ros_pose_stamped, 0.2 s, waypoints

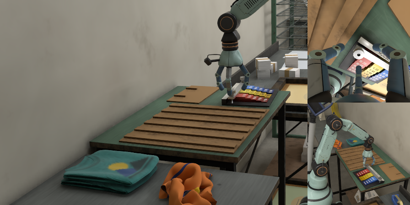R 395 30 66, -1 0 -100, 16 -99 0, 78, tips 0 -47 146, 40 23 146, -41 23 146. Base. Camera -210 1828 559, 45 -85 -27, -89 -45 -7
pose: {position: {x: 0.3951, y: 0.0304, z: 0.0657}, orientation: {x: 0.997, y: 0.081, z: -0.004, w: 0.000}}
gripper: {position: 0.0778}
thumb: {thumb_x: 0.0000, thumb_y: -0.0471, thumb_z: 0.1465}
index: {index_x: 0.0403, index_y: 0.0232, index_z: 0.1464}
middle: {middle_x: -0.0408, middle_y: 0.0234, middle_z: 0.1462}
base: {forward: 0.0000, left: 0.0000, turn_left: 0.000}

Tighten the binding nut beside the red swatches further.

pose: {position: {x: 0.3951, y: 0.0304, z: 0.0897}, orientation: {x: 0.997, y: 0.081, z: -0.004, w: 0.000}}
gripper: {position: 0.0783}
thumb: {thumb_x: 0.0000, thumb_y: -0.0467, thumb_z: 0.1461}
index: {index_x: 0.0410, index_y: 0.0234, index_z: 0.1460}
middle: {middle_x: -0.0409, middle_y: 0.0240, middle_z: 0.1461}
base: {forward: -0.0001, left: -0.0002, turn_left: 0.000}
